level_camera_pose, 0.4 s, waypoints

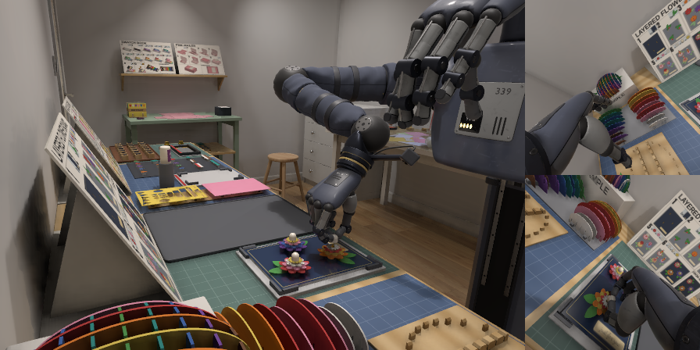R 137 299 627, 0 100 0, -80 0 -60, 1, tips 18 34 106, 19 57 108, 7 44 67, -10 41 59, -22 40 54. L 178 30 369, 0 100 0, 88 0 48, 96, tips 15 12 123, 21 -106 124, 4 -106 125, -13 -107 122, -28 -104 102. Base. Camera 345, 0 26 96, 100 -2 0
R534575407500600500420500440001t500500500i500500500m500500500r500500500l500500500 L545507342500600500588500548096t500500500i500500500m500500500r500500500l500500500 B500500500

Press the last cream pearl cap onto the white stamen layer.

R534575407500600500420500440000t500501499i500497499 L544508342
